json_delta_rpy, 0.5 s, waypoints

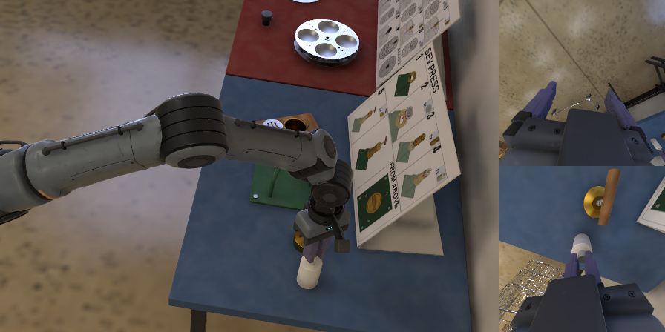R -186 -764 101, 0 0 -100, -12 -99 0, 15. L 392 -7 324, 0 0 -100, 0 -100 0, 94. Base. Camera -777 -73 1277, 53 -44 -73, -57 -82 9

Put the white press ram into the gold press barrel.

{"right": {"position": {"x": 20.5, "y": -10.3, "z": 95.4}, "rotation": {"roll": -0.3, "pitch": -0.3, "yaw": 17.6}, "grip": 0.00}, "base": {"forward": -0.1, "left": -0.1, "turn_left": 0.0}}
